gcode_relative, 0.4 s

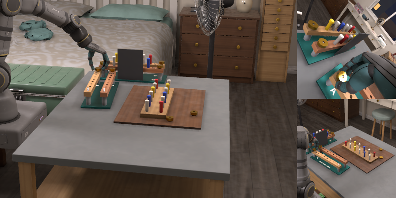R 349 336 79, 0 0 -100, 94 35 0, 28, tips 13 19 105, 18 59 105, 3 59 105. Base. Camera 834 -1588 662, -13 93 -34, 99 15 2

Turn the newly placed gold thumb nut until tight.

G91 G1 X-1.2 Y0.1 Z-1.4 A-0.1 B-0.1 C-6.8 S4.8
M100 (thumb) 0.1 5.6 0.0
M100 (index) 0.1 -4.6 0.0
M100 (middle) 0.0 -1.7 0.0
